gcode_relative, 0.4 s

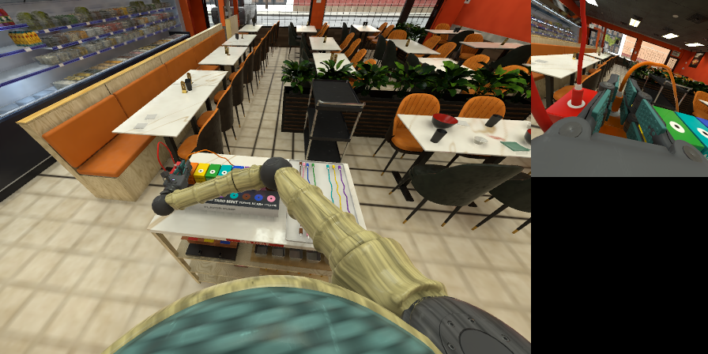R 862 234 1073, 96 -29 2, -29 -96 -1, 14. Base. Head -11 46. Camera 127 -16 1689, 68 -14 -72, -19 -98 0

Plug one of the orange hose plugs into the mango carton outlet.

G91 G1 X-0.8 Y0.7 Z-12.5 A0.0 B0.0 C0.0 S0.2
